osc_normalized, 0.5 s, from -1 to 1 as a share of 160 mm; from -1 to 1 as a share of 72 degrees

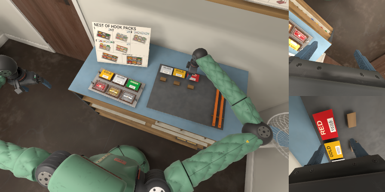R 812 -399 97, 0 0 -100, -99 14 0, 76. L 445 470 291, 0 0 -100, -34 94 0, 110. Base. Camera 214 -148 1000, 37 5 -93, 17 -99 2

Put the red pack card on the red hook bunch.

[0.106, -0.258, -0.188, 0.001, 0.004, 0.005, -0.38, 0.002, -0.004, 0.001, 0.000, 0.000, 0.000, -1.00, 0.000, 0.000, 0.000]
